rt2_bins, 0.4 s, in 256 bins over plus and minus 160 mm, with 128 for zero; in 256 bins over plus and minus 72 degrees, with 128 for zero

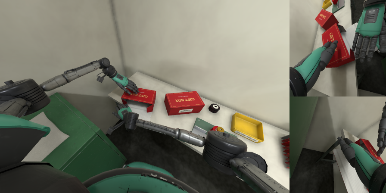R 362 241 782, 9 9 -99, 67 73 13, 30, tips 55 104 74, 27 143 97, 5 153 102, -18 145 97, -39 123 85. L 516 301 872, 0 14 -99, -16 98 14, 29, tips 56 -104 74, 27 -143 96, 4 -153 102, -17 -144 97, -40 -123 85. Base. Head 15 45. Camera 105 21 1355, 63 19 -75, 26 -96 -2

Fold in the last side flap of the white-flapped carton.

0 144 103 128 128 128 128 177 128 128 128 128 128 128 128 128 128 128 127 129 128 127 128 128 128 128 128 128 128 217 128 128 128 128 128 128 128 128 128 128 128 128 128 128 128 128 128 128 128 128
